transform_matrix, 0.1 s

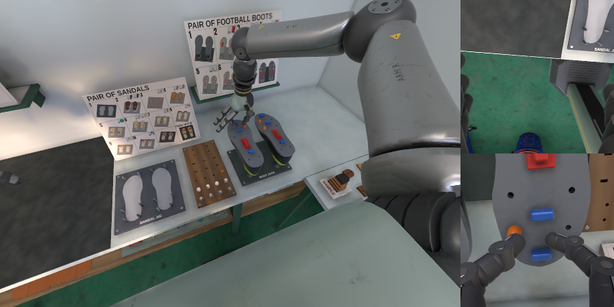R 609 -256 161, 0 3 -100, 0 100 3, 18, tips 0 -21 144, 23 102 129, 0 15 145, -23 99 132. L 455 425 331, 0 0 -100, 0 -100 0, 126, tips 0 76 145, 23 -74 147, 0 -74 147, -23 -74 147. Base. Head -21 53. Camera 125 -26 659, 56 -22 -80, -36 -93 0
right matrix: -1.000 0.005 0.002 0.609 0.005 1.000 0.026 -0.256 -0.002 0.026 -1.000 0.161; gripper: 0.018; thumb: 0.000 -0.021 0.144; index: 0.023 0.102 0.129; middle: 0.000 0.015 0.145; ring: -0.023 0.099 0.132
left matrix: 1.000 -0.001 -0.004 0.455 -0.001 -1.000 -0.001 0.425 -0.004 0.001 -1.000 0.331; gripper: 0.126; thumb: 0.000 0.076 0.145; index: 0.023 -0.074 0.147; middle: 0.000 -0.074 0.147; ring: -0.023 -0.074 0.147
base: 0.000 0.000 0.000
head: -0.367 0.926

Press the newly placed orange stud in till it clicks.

right matrix: -1.000 0.004 0.006 0.584 0.004 0.999 0.037 -0.228 -0.006 0.037 -0.999 0.180; gripper: 0.000; thumb: 0.000 -0.011 0.141; index: 0.023 0.096 0.135; middle: 0.000 0.002 0.140; ring: -0.023 0.094 0.136
left matrix: 1.000 -0.001 -0.003 0.454 -0.001 -1.000 0.000 0.424 -0.003 0.000 -1.000 0.333
